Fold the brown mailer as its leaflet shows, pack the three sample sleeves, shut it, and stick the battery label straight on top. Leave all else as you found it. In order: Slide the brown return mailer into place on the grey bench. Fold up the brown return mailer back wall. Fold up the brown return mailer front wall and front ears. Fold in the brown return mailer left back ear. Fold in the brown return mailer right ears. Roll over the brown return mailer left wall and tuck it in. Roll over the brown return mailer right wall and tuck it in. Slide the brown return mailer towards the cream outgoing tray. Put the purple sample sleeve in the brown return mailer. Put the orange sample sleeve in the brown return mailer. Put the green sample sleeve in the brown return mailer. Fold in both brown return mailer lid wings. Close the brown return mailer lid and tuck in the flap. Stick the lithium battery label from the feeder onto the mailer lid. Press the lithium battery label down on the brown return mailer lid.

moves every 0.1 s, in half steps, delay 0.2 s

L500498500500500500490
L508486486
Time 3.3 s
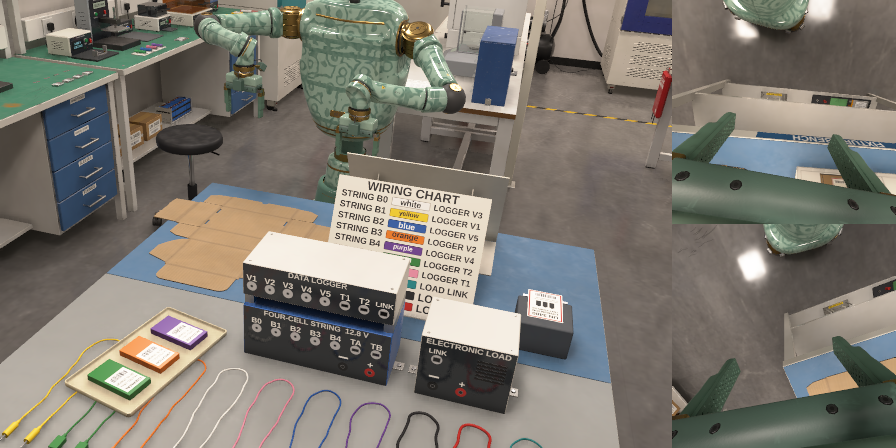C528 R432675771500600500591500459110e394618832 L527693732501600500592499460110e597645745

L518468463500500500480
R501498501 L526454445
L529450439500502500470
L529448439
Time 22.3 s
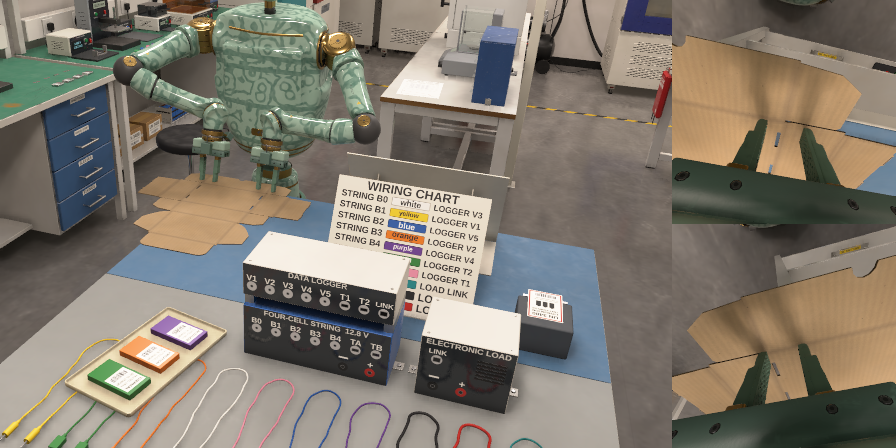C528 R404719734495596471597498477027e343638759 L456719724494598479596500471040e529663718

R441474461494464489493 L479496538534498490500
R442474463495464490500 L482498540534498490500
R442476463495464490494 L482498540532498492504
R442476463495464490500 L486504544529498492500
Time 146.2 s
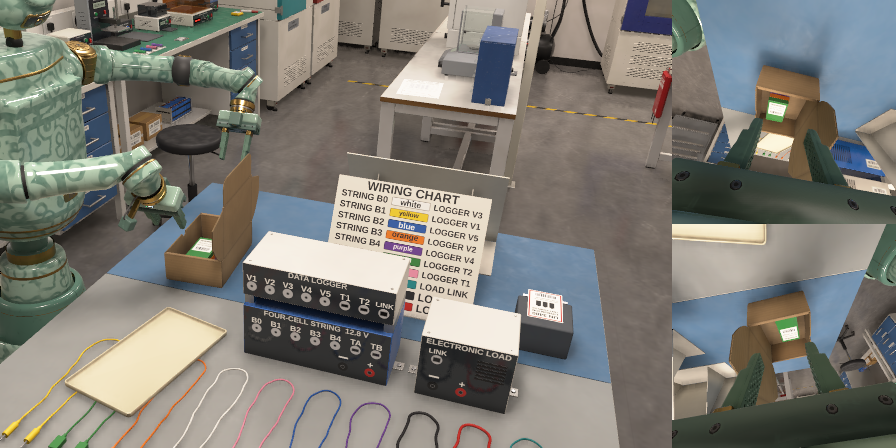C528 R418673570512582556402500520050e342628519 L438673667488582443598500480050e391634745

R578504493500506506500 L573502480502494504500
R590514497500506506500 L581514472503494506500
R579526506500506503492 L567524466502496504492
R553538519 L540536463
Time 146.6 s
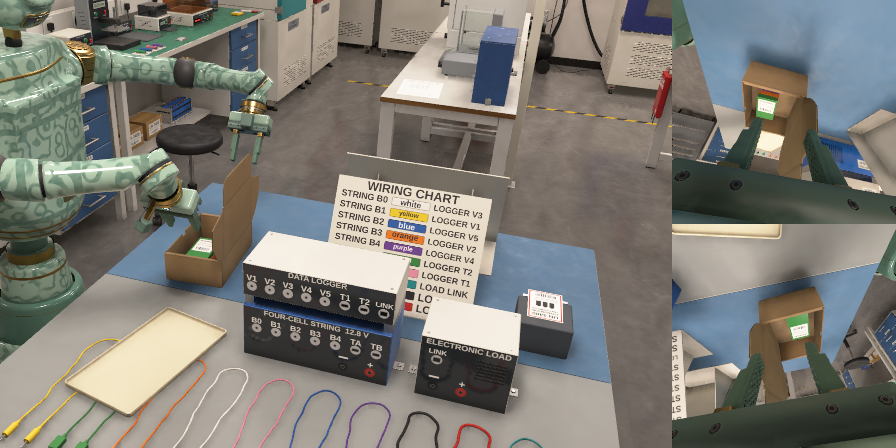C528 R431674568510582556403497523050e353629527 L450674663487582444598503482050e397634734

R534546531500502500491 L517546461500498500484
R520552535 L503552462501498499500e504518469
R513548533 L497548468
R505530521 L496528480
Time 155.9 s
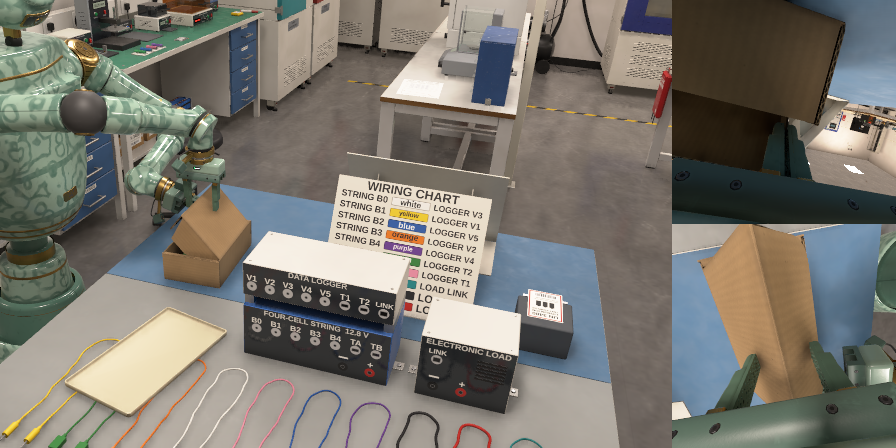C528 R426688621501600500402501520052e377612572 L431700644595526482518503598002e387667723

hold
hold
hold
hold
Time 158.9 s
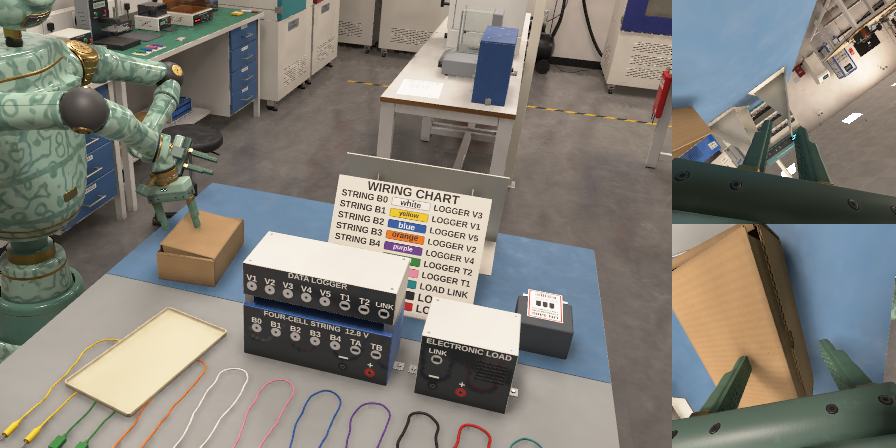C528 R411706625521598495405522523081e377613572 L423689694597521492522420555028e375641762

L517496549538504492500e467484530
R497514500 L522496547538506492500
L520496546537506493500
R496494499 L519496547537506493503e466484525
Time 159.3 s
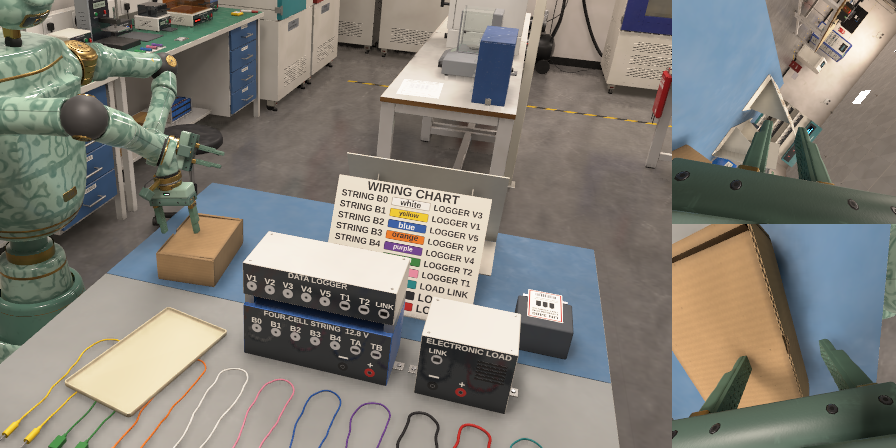C528 R411708625517598496404518523081e377614572 L427688704598518494519406530028e368637768

R496462499502500507500 L520496549537506493500
R498430496 L514494538530504495500
R497418489502500504500 L505494518
R492432473504500504485 L499498504504500498500
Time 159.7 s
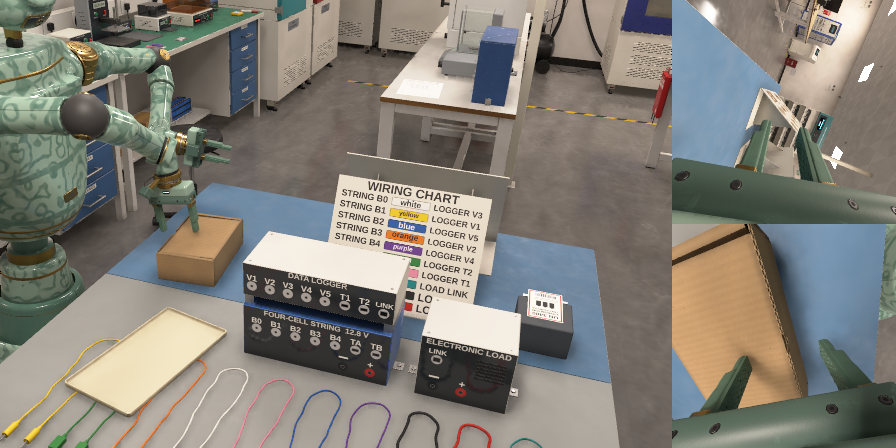C528 R411703625515599496404516523080e377609570 L432687715599514494515401503031e362633772

R491448454506498505500
R486460433509498505479
R481470420509498505500
R478476412510498507484
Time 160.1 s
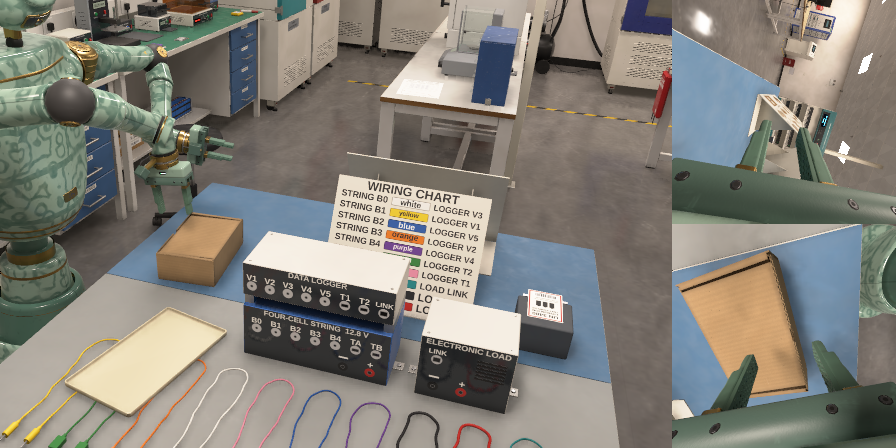C528 R409690618512599500403512523052e371603557 L432687716599514494514401499031e361633772

R478478409510498507500
R480478410512498505484e437502412
R480478410512498505500e433502419
R480478410510498507483
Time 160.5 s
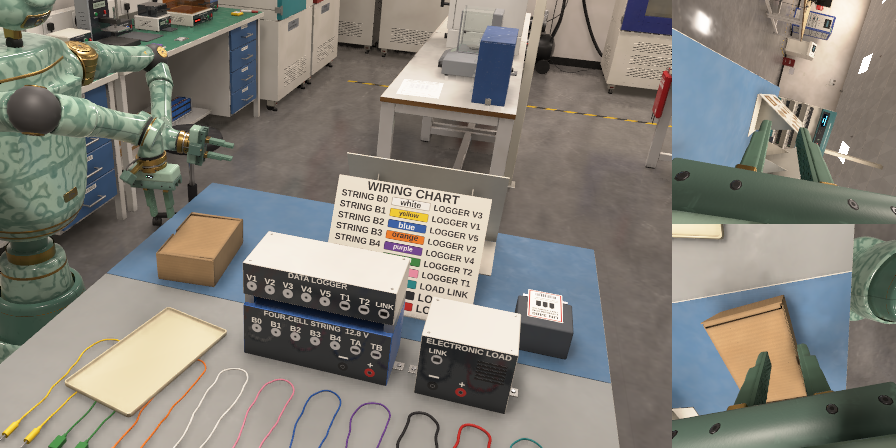C528 R404684599508599508403507522019e360603537 L432687716599514494514401499031e361633772

R480478410510498507500
R483484430507500504500
R492492465
hold
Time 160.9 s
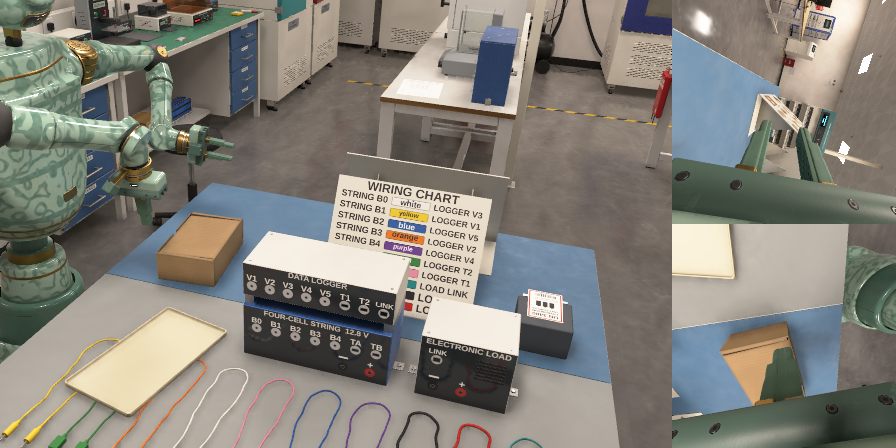C528 R400680580505598517402501521000e346605523 L432687716599514494514401499031e362633772

R501500501499500501500
hold
hold
hold
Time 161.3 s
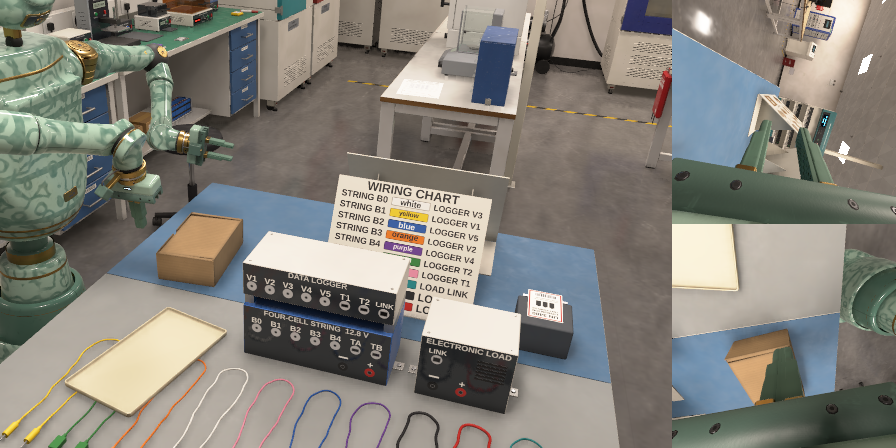C528 R400679578504598517402500521000e345605523 L432687716599514494514401499031e362633772

hold
B500501499
B499503498
B498505496
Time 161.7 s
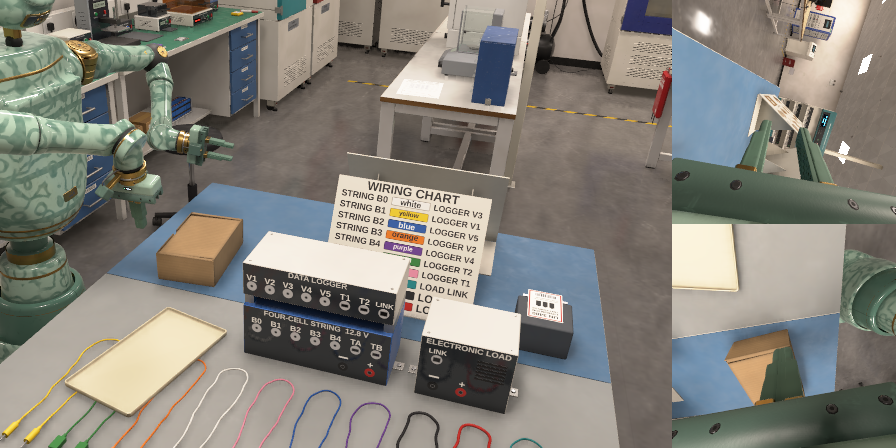C528 R400679578504598517402500521000e345605523 L432687716599514494514401499031e362633772

B497507494
B496510492
B496512490
B495514488
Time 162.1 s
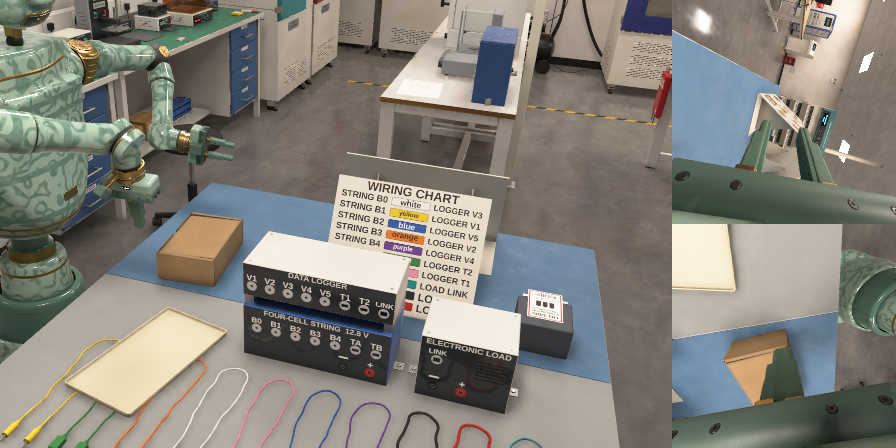C528 R398679579504598517403500523000e342605526 L432686717599514493514401499031e363633774

B494517487
B493519485
R499498501 B493520483
B492522482
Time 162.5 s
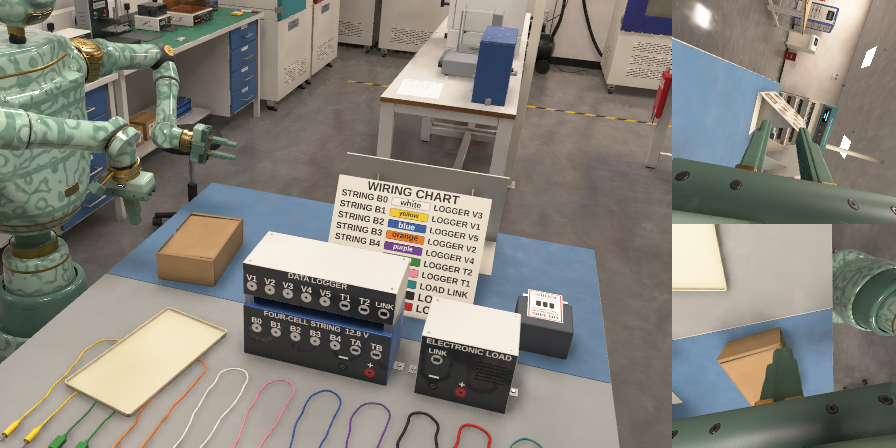C528 R394679583505598517404500526000e337605531 L434687719598514489514401498031e367633779

B491525481
B491527479
B491529477
B490531475
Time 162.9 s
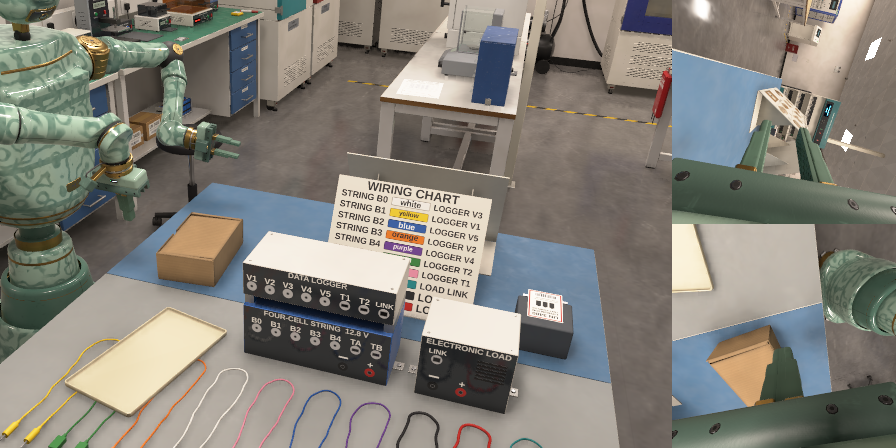C528 R389679588506598516405500532000e329605540 L437686722598514483514401498031e373633786

B489533474
B488534472
B487536471
B487538470
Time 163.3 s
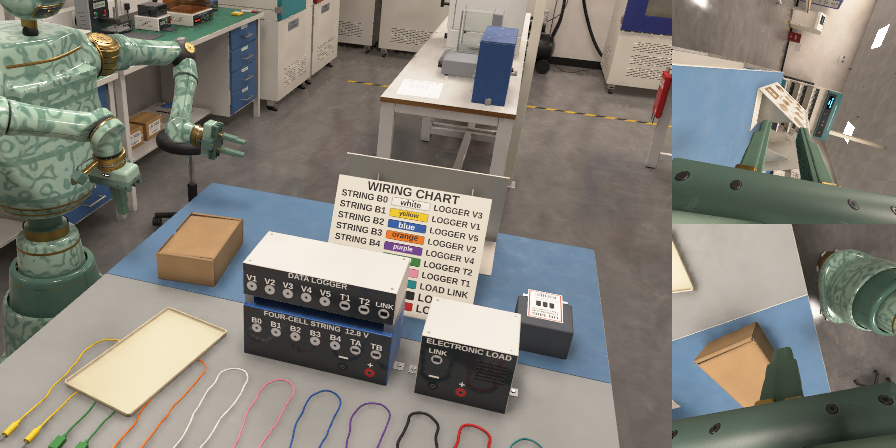C528 R383679596507598516408500539000e319605553 L441687725596514476513401497031e383633794

B487539469
B487540467
B486542466
B485544466
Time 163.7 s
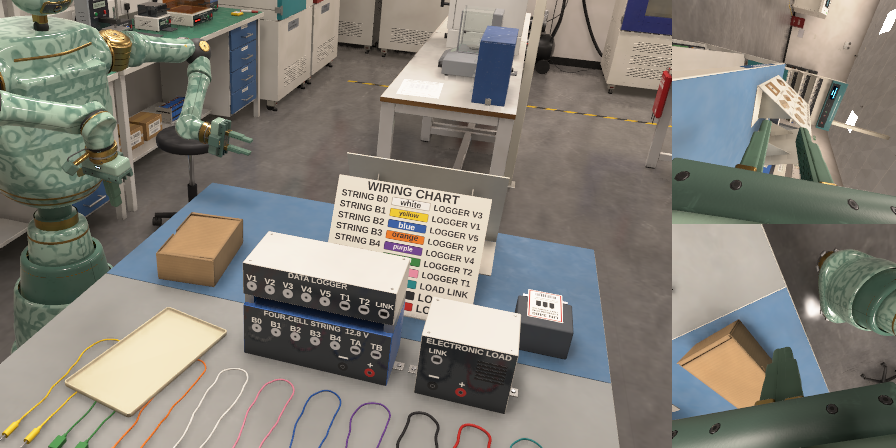C528 R375679607509598515413500549000e308605568 L446687730593514466513401495031e394633803

B485545465
B485546463
B485547462
B484548462
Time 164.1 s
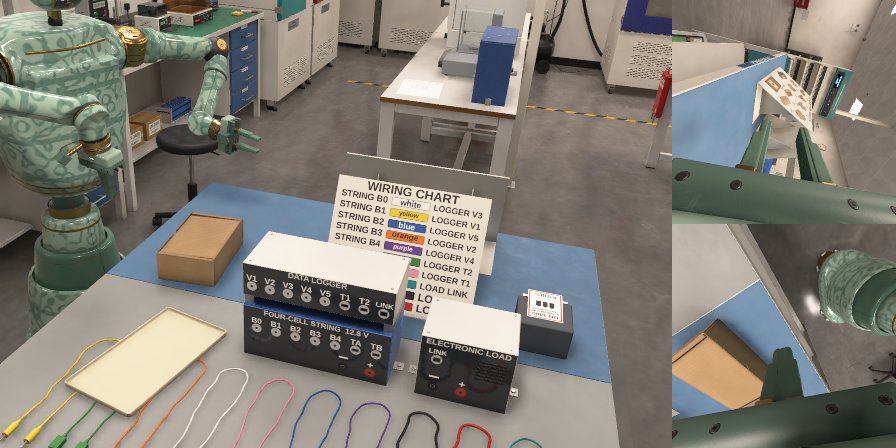C528 R369679618510598514418500557000e298605588 L452686733589514457513401494031e408633812

B484549461
B484549461
B483550460
B483551459
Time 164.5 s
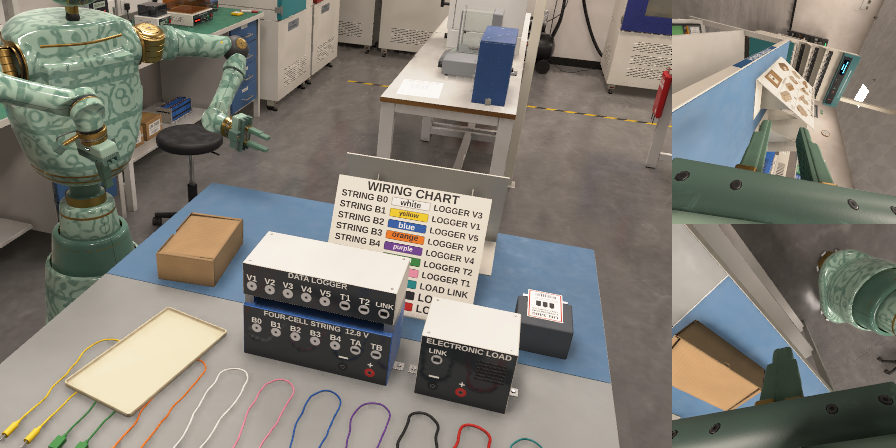C528 R364679632512598513425500566000e290605610 L459686737584514447512401493031e425633820

B483551459
B483552459
B483553459
B483552459
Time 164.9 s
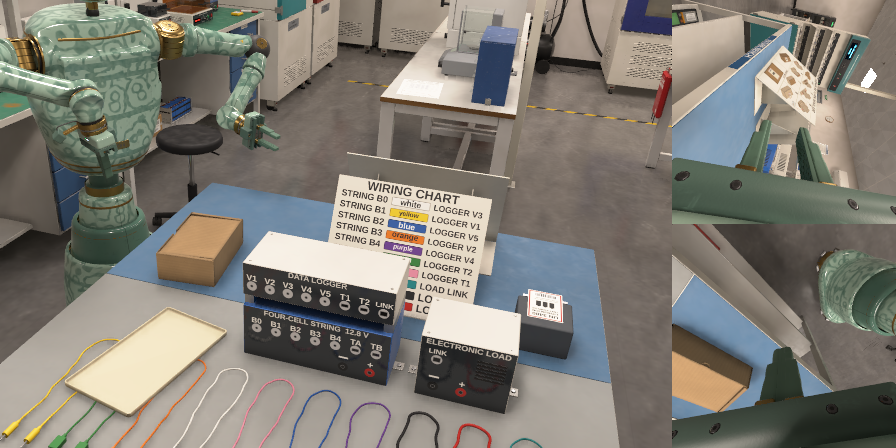C528 R359679649513598511434500575000e283605635 L467686740576514436511401491031e443633827

B483552458
B483552458
B483553458
B483553458
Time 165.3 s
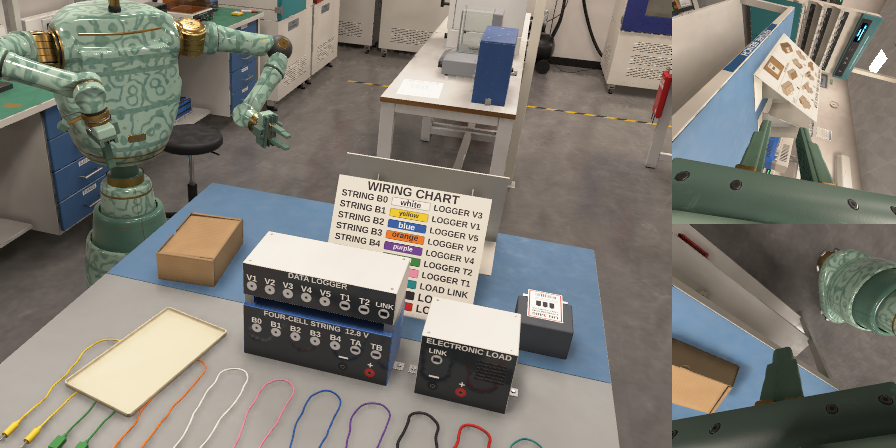C528 R357679665515598510444500583000e280605660 L476686742567514427509401490031e462633831

B483552459
B483551459
B484551459
B484550460
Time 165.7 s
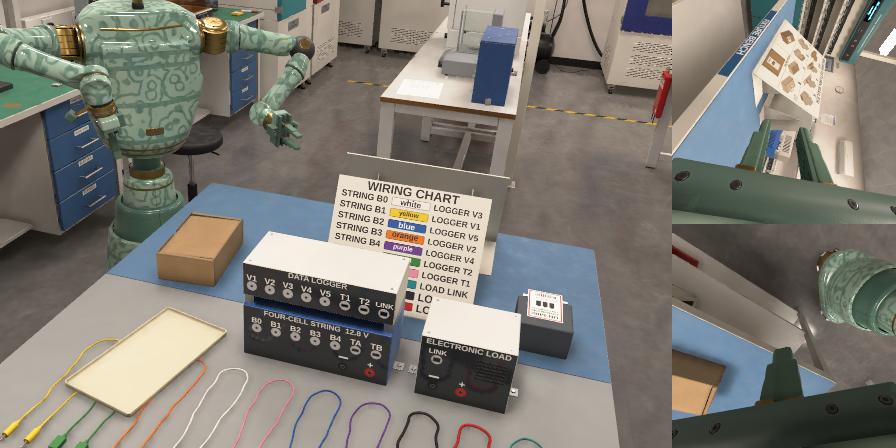C528 R357679679515598508453500588000e280605686 L483687743559514420508401489031e482633833

B484550461
B484549461
B484548461
B484547462
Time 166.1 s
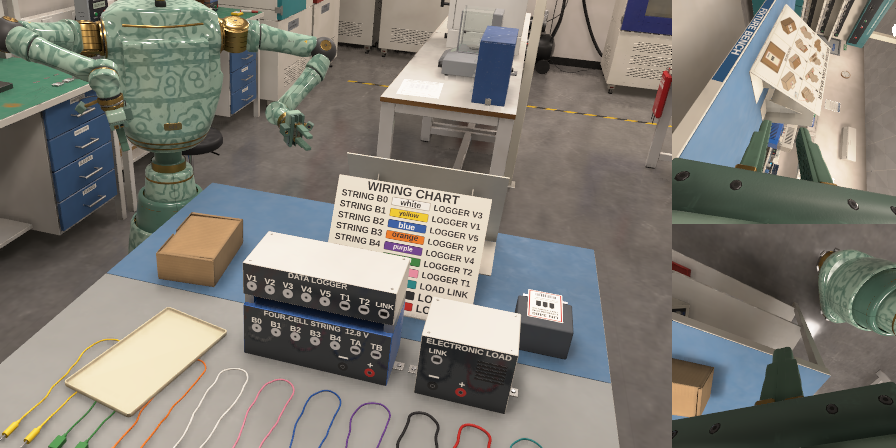C528 R358679694516598506464500593000e283605710 L492687743549514414507401488031e501633832

B485546464
B485545465
B485544465
B486542466
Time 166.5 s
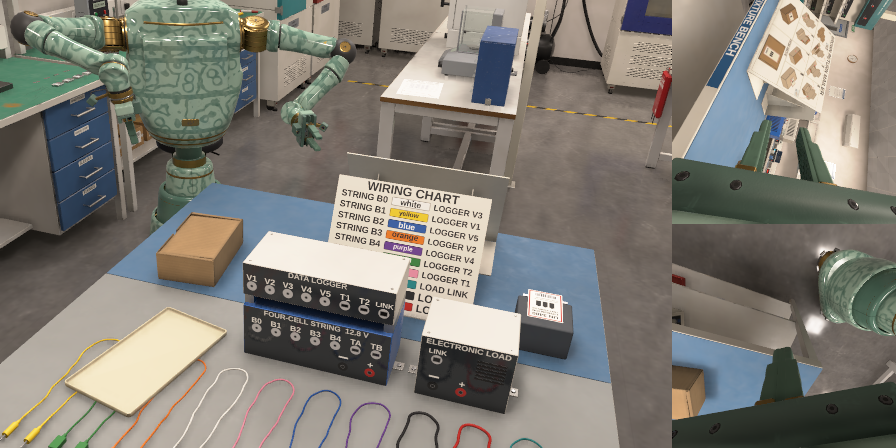C528 R361679708517598504475500597000e288605732 L499687742540514409506401487031e518633830

B487541467
B487540468
B487538470
B488536471
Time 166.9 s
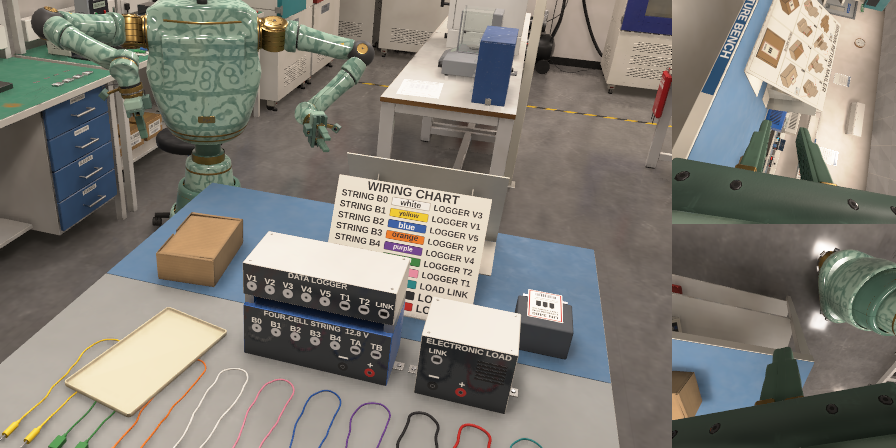C528 R365679720517598503484500599000e295605751 L505687740530514406504401487031e533633826

B488534473
B489533474
B489531475
B490529476
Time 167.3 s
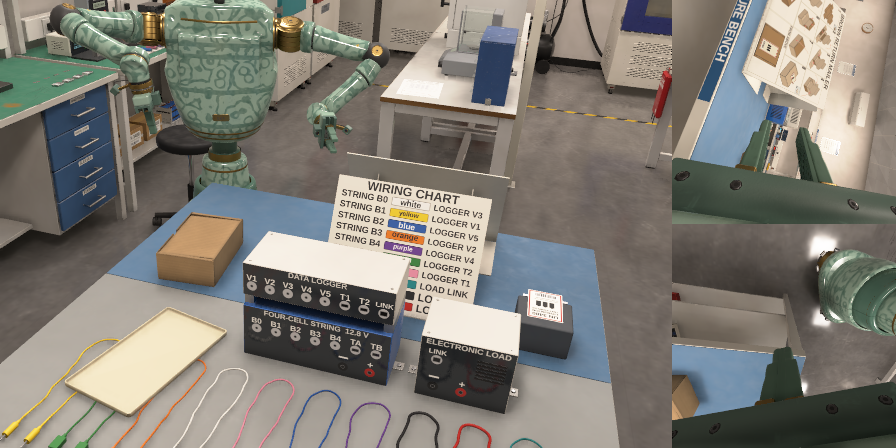C528 R370679730517598501493500600000e302605767 L511686738522514404503401487031e545633821

B491527478
B491525480
B492523482
B493521483
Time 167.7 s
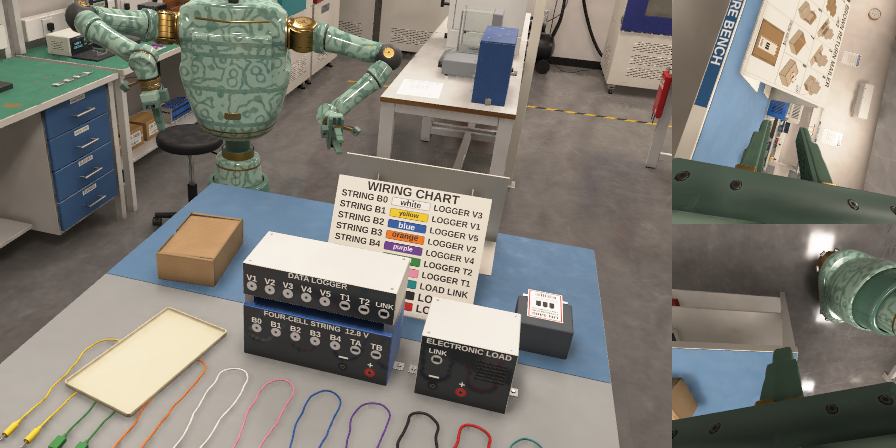C528 R374679738517598500500500600000e308605779 L515687736515514402502401486031e555633817

B493519485
B494517487
B495515488
B495513490
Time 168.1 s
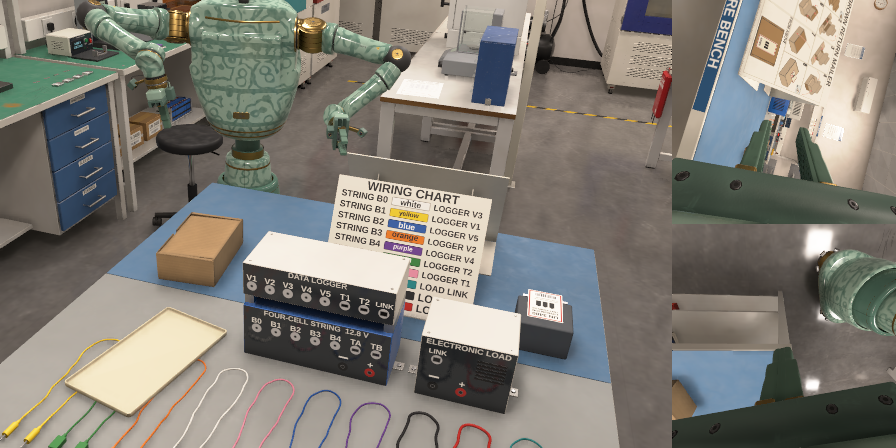C528 R377679743517598499504500600000e313605787 L518686735511514402502401486031e561633814

B496510492
B497508493
B498506495
hold
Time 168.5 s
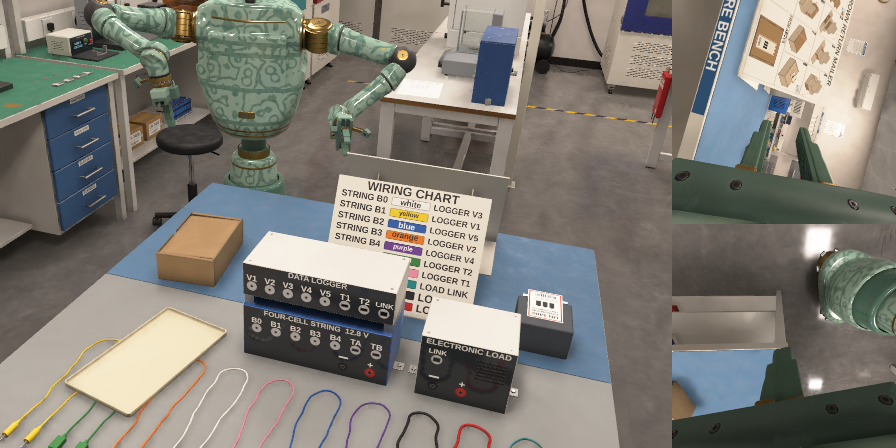C528 R378679746517598499506500600000e316605791 L520687734509514401501401486031e565633812

B500501499
B500503499
B501508499
B502513499
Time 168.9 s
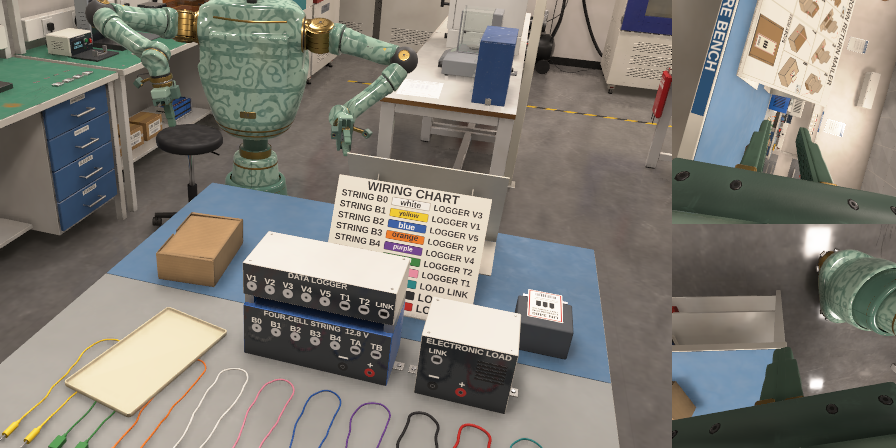C528 R379679746517598499507500600000e317605792 L520686734508514401501401486031e566633811

B503518499
B503522498
B504527497
B505532497
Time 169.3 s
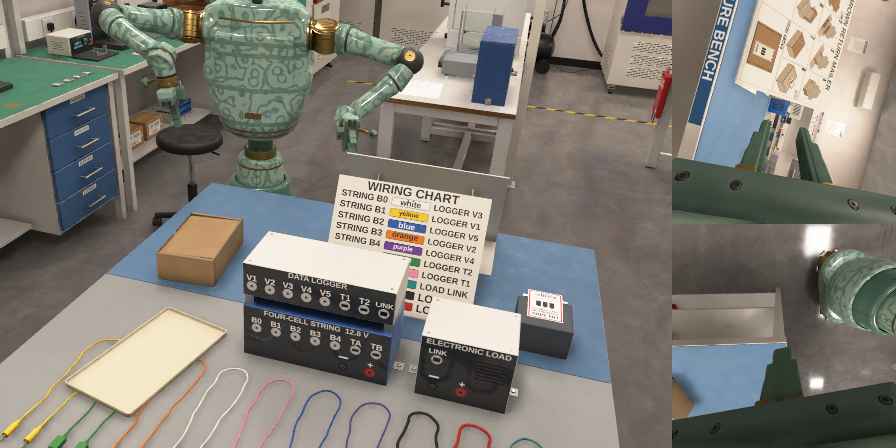C528 R386679745517598499507500600000e324605791 L527687732508514401501401486031e573633809

B506537496
B506541496
B507546495
B507549495
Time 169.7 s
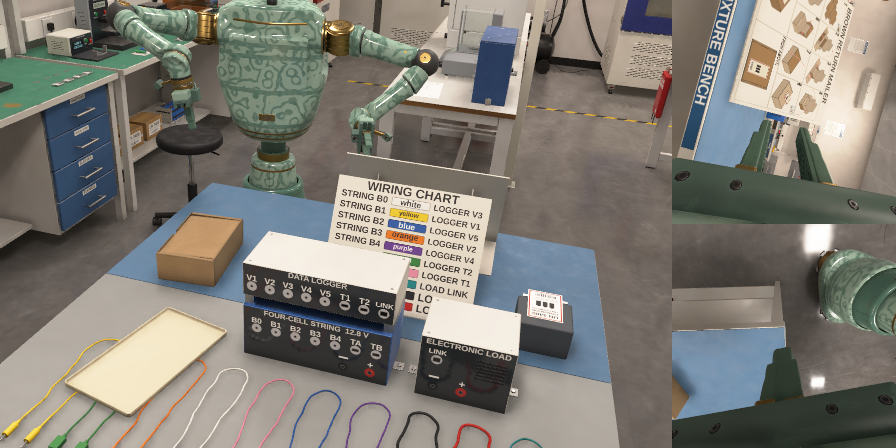C528 R399679742517598498508500600000e338605789 L540687727507514401501401486031e588633804

B508552495
B508555495
B509558494
B509560494
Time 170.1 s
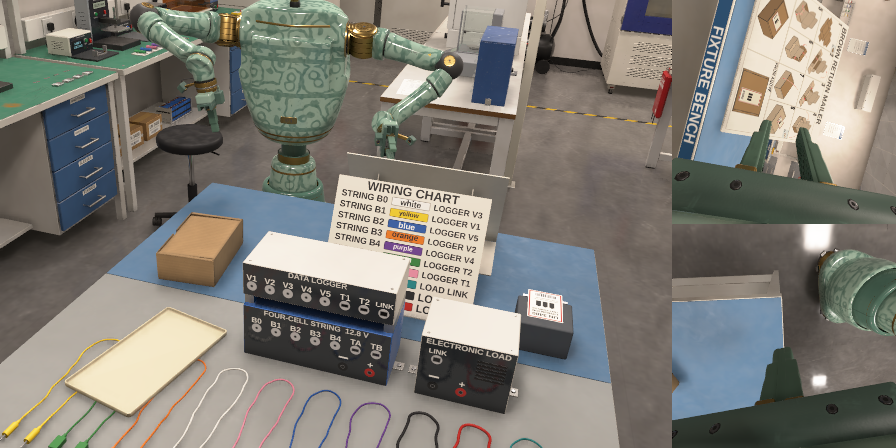C528 R419679737517598498510500600000e359605785 L560686721505514401501401486031e608633797

B509562494
B510564494
B510566493
B510566493
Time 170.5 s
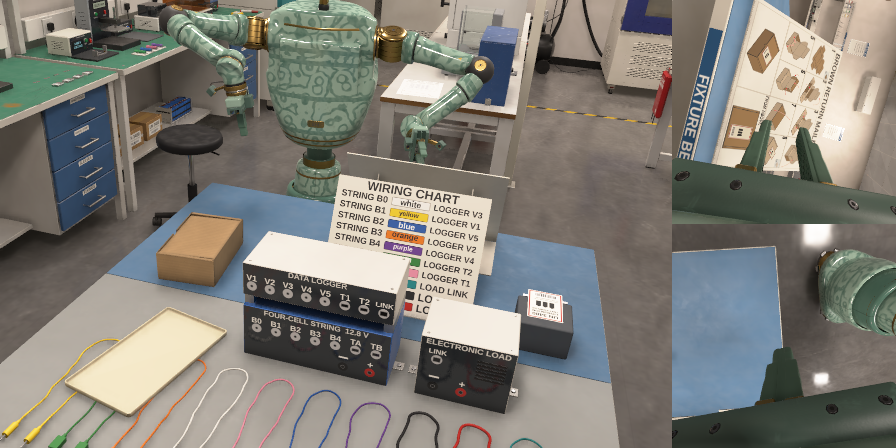C528 R443679732517598498512500599000e384605781 L584686713504514401500401486031e633633788

B510566493
B510566494
B510566494
B510565493
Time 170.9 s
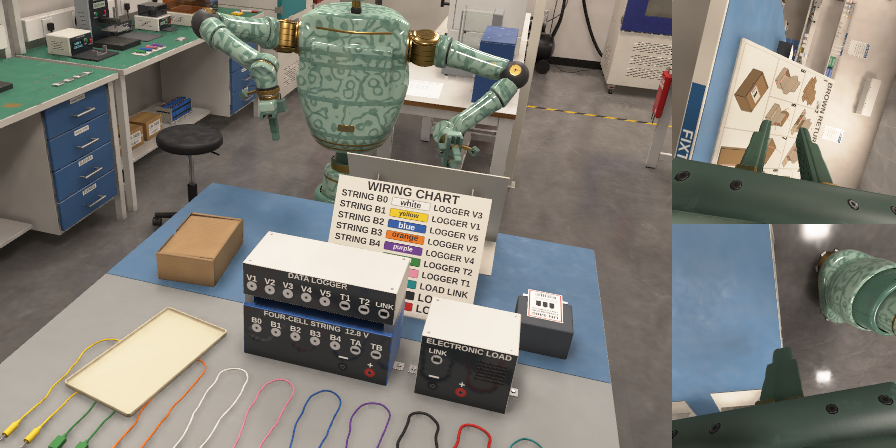C528 R469679725517598498514500599000e410605776 L609686704502514401500401486031e660633778

B510563493
B509561494
B509559495
B508558494
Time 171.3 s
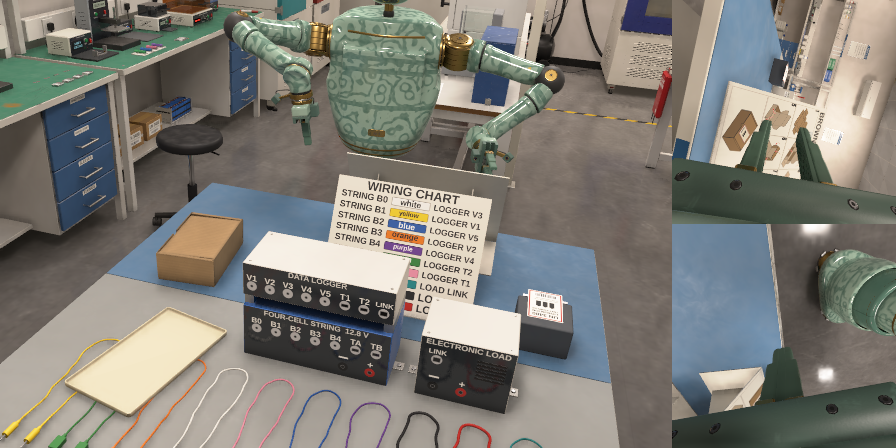C528 R493679719517599497516500599000e435605770 L632687694500514401500401486031e685633767

B508555494
B508551495
B507547496
B506544496
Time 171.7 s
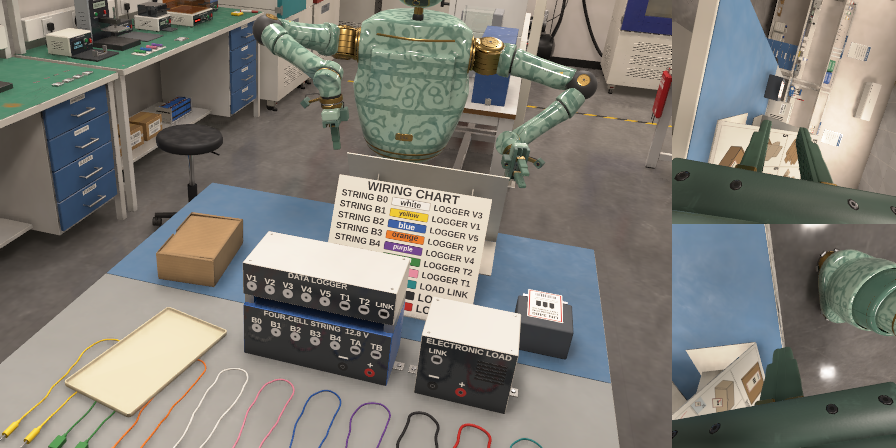C528 R516679712517599497517500598000e457605765 L655687685498514401500401486031e707633758

B506540496
B506536496
B505531497
B504526497
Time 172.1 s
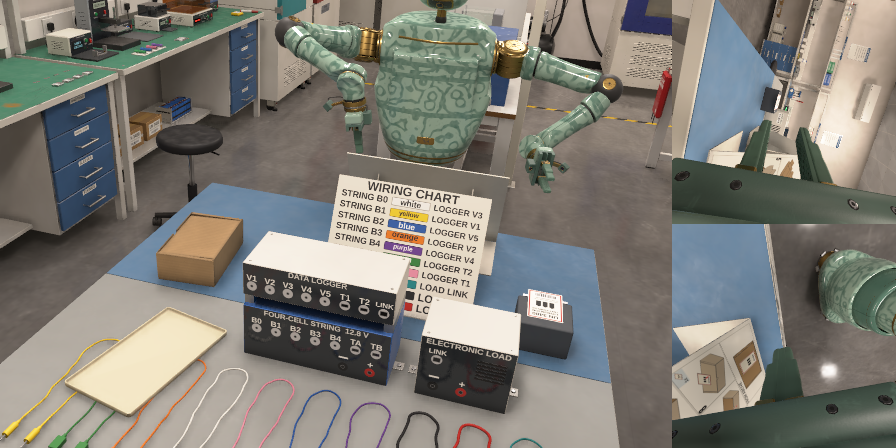C528 R530679708517599497518500598000e473605761 L668687679497514401500401486031e723633751

B503521498
L499498501 B502516498
B501511499
B501506500
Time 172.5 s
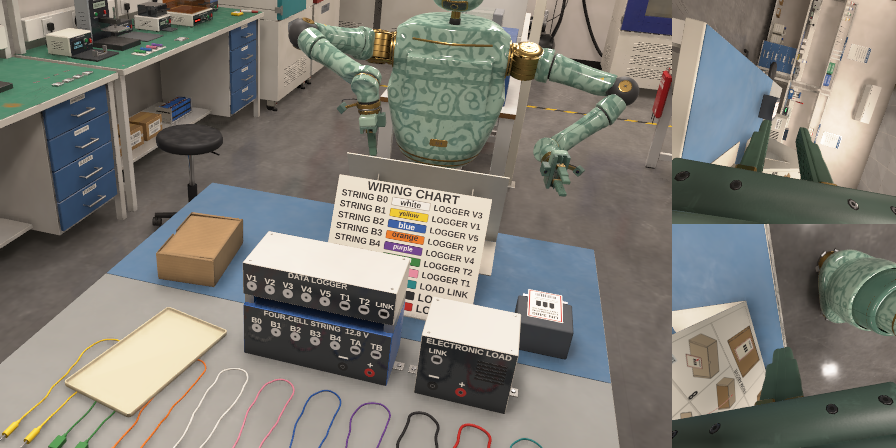C528 R538679705517599497519500598000e482605759 L677687676496514401500401486031e731633747

hold
hold
hold
hold
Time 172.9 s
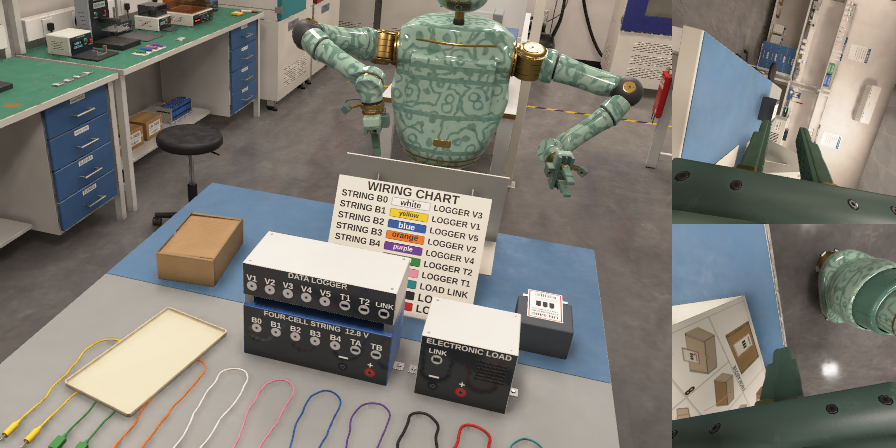C528 R539679705517598497519500598000e483605758 L678687675496514401500401486031e733633747

hold
B501501498
B504505493
B509510486
B514515479
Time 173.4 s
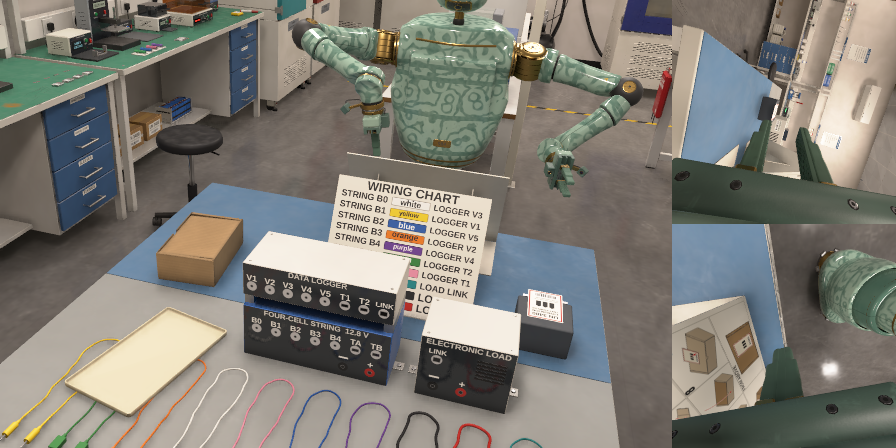C528 R539679705517598496519500598000e483605758 L677686675496514401499401486031e733633745

B519520472
B523524466
B526527461
B528530458
